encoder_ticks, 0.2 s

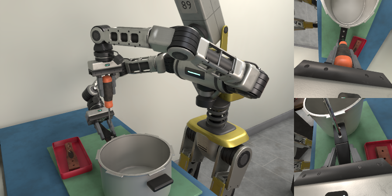R joints 77 53 -90 93 -53 55 -69, 461 -124 122, -3 74 -67, 100 3 0, 40. L joints 123 -9 -108 54 -51 92 149, 461 -83 322, 0 0 -100, 100 0 0, 35. Torso joints 457. Base. Camera 766 728 611, -47 -81 -35, -86 52 -3
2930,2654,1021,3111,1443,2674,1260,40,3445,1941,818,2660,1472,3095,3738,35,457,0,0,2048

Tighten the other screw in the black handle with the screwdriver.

2930,2653,1021,3110,1444,2676,1260,30,3444,1945,810,2675,1475,3082,3793,25,457,0,0,2048
